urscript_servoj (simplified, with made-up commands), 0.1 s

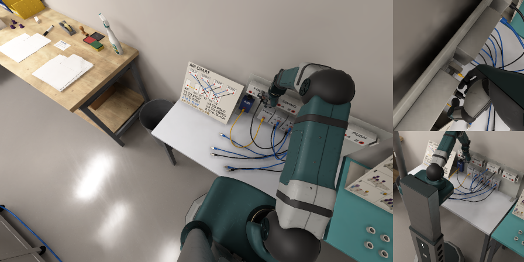R joints -14 59 79 35 113, 668 179 1077, 19 62 -76, -4 -77 -64, 14, tips 16 26 107, 18 67 108, 6 43 70. Torso joints 915. Base. Camera -6 204 1846, 38 22 -90, 50 -86 0
servoj([-0.2472, 1.0260, 1.3747, 0.6129, 1.9689])
rq_move(217)
set_thumb([0.016, 0.026, 0.107])
set_index([0.018, 0.067, 0.108])
set_middle([0.006, 0.043, 0.070])
set_torso([0.915])
set_base([0.000, 0.000, 0.0000])

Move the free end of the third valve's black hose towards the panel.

servoj([-0.2485, 1.0063, 1.4041, 0.6024, 1.9703])
rq_move(221)
set_thumb([0.017, 0.027, 0.106])
set_middle([0.006, 0.044, 0.073])
